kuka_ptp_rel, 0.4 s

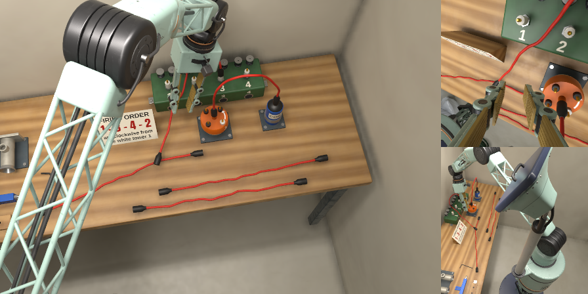R joints -26 58 80 6 65 -45, 725 381 168, -39 -9 -92, 86 -40 -33, 38. Torso joints 258. Base. Camera 406 -202 1438, 23 29 -93, 77 -63 0

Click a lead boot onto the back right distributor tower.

PTP_REL {A1 -3.73, A2 2.65, A3 4.74, A4 -4.75, A5 0.83, A6 26.24}
